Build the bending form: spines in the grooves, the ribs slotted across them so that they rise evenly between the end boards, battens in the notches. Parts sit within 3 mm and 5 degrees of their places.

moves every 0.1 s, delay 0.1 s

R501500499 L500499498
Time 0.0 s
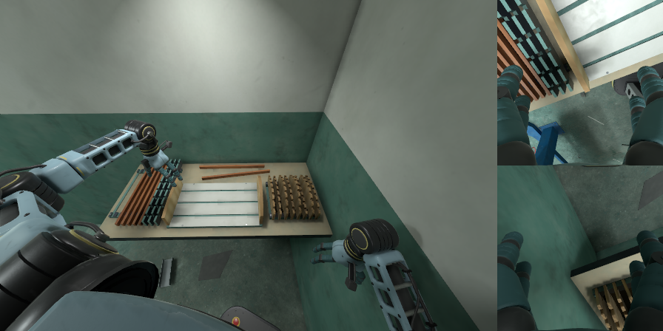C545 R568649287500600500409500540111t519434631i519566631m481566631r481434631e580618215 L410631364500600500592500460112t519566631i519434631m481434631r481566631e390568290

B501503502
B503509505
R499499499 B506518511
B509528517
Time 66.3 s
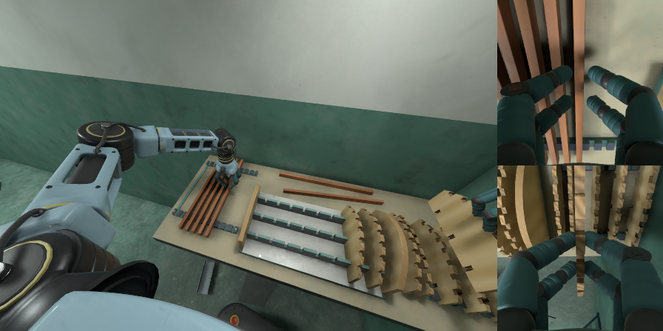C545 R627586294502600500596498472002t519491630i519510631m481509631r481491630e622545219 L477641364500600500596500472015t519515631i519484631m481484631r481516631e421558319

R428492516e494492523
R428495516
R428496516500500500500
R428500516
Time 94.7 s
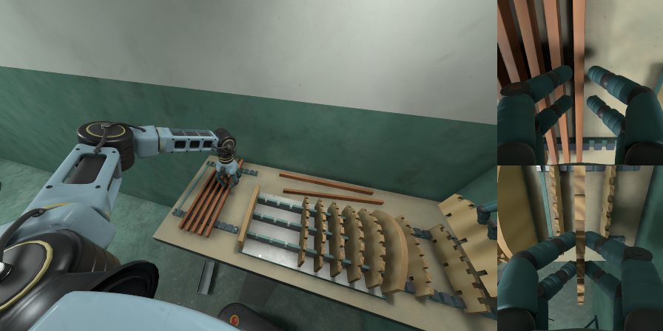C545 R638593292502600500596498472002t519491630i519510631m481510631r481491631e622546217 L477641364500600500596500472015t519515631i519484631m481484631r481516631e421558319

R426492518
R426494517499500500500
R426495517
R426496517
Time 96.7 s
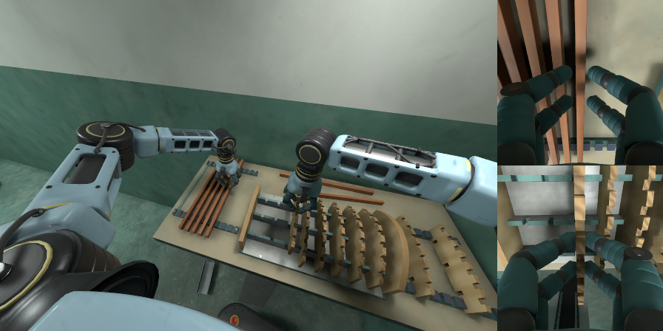C545 R536612318503600499596497473002t519491630i519510630m481510631r481491631e590545266 L477641364500600500596499472015t519515631i519484631m481484631r481516631e422558319

hold
hold
hold
hold
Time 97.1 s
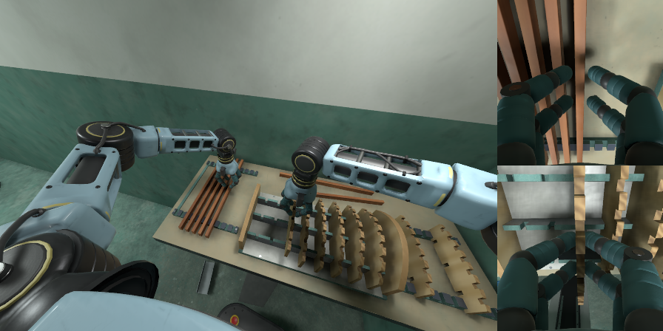C545 R535617318503600499596497473002t519491630i519510630m481510631r481491631e589548267 L477641364500600500596499472015t519515631i519484631m481484631r481516631e422558319

hold
hold
R501500498
hold
R502500498
R501499498
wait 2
R500505498499501500500
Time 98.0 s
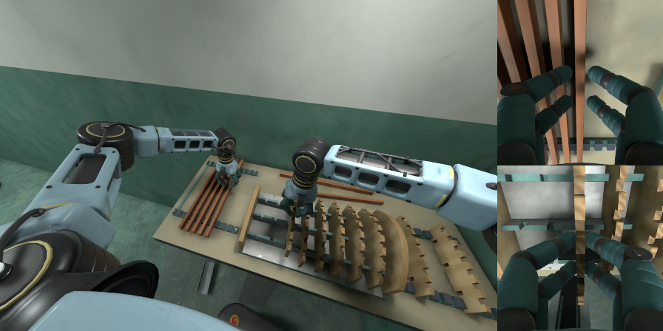C545 R535617318502600500596498473002t519491630i519510630m481510631r481491631e589548267 L477641364500600500596499472015t519515631i519484631m481484631r481516631e422558319

R500512497
R501517497
R501518498
R500517498
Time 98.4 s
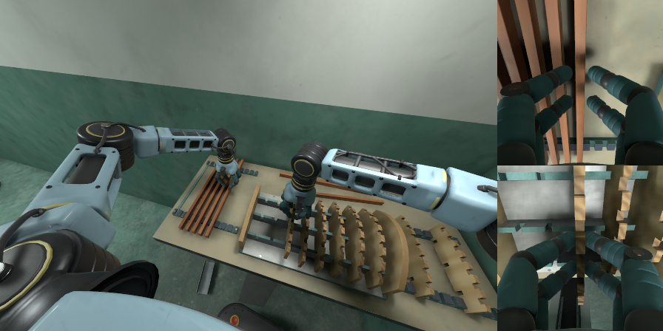C545 R535622317502600498596497472002t519491630i519510630m481510631r481491631e589550267 L477641364500600500596499472015t519515631i519484631m481484631r481516631e422558319

R500515498
R500514498
R500513498
R501512498
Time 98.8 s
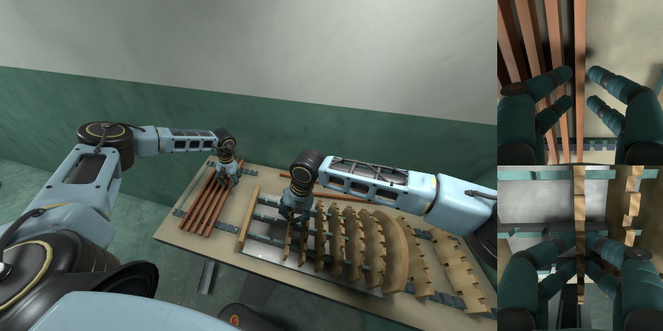C545 R535627317503600499596497472002t519491630i519510630m481510631r481491630e588553267 L477641364500600500596499472015t519515631i519484631m481484631r481516631e422558319

R501510498
R500507498
hold
R500501498
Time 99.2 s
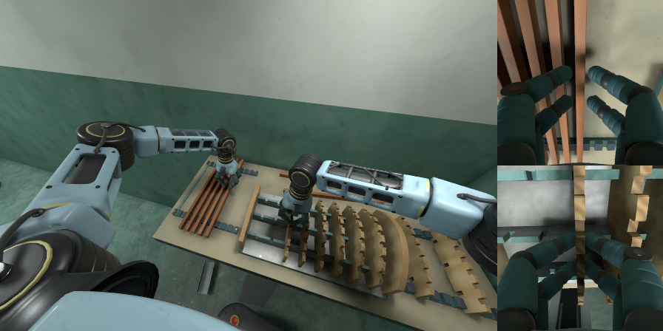C545 R535630317503600499596497472002t519491630i519510630m481510631r481491630e588554267 L477641364500600500596499472015t519515631i519484631m481484631r481516631e422558319

hold
Rt500519490m500467477
hold
Rt500510496i500482491m500481491r500518491
Rt500500499i500501500m500500501r500501500
Rt500498500i500502500m500502500r500498500
Rt500497500i500503500m500503500r500497500
Rm500502499
hold
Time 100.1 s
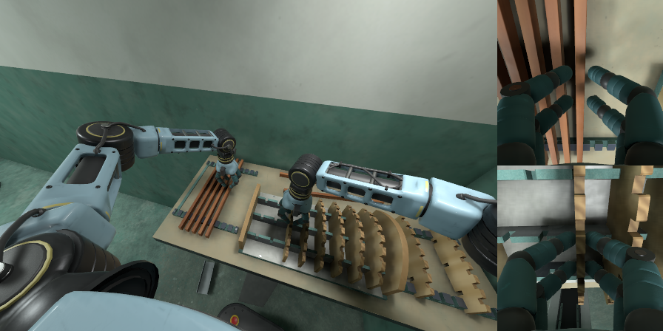C545 R535630317503600498596497472007t519488630i519512631m481512631r481489631e588554268 L477641364500600500596499472015t519515631i519484631m481484631r481516631e422558319

Ri500501500m500501500r500498500
Rt500499500i500502500m500502500r500497500
R501496499t500498501
R501490499t500498501e500493500 Le502502501
R504480498t500498501e503488498
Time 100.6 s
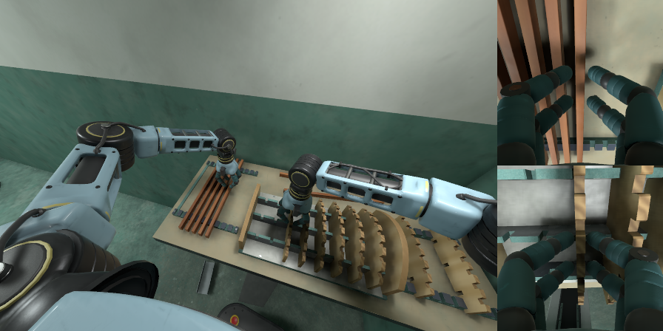C545 R535629317502600499596497472012t519486630i519515631m481515631r481485631e588554268 L477641364500600500596499472015t519515631i519484631m481484631r481516631e422558319

R509469496e509484494
R522463493e519482487
R539464489e530482478
R554470486e538484469
